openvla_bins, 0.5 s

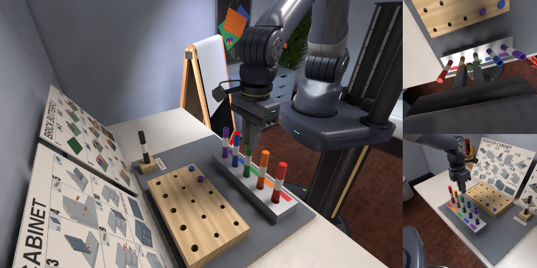R 122 20 511, 3 86 52, -50 -44 75, 17. Base. Camera 471, -3 -85 -52

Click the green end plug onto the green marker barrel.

134 118 143 128 128 128 0 128 128 128
